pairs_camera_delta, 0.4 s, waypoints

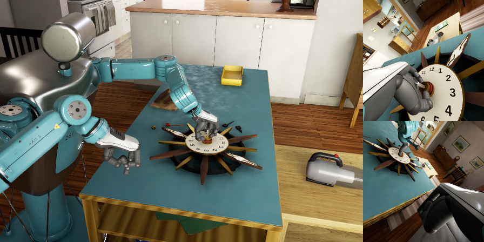R -145 131 806, -1 89 46, 97 -9 21, 0, tips 21 44 80, 17 48 125, 6 43 74. L 95 70 1161, -2 89 46, -82 25 -52, 11, tips 17 -28 107, 18 -64 107, 6 -44 63. Base. Camera 655, 1 -88 -47

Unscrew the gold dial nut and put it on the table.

R: position x=+0 y=+0 z=+0 rotation rx=+0.1 ry=+0.0 rz=+0.0 thumb thumb_x=+1 thumb_y=+1 thumb_z=+1 index index_x=+0 index_y=+0 index_z=+0 middle middle_x=+0 middle_y=+1 middle_z=+1 | L: position x=-1 y=-1 z=+0 rotation rx=+0.6 ry=-23.9 rz=-12.7 grip=+2 thumb thumb_x=+0 thumb_y=+2 thumb_z=+0 index index_x=+0 index_y=-2 index_z=+0 middle middle_x=+0 middle_y=+0 middle_z=+0 | base forward=+0 left=+0 turn_left=+0.0
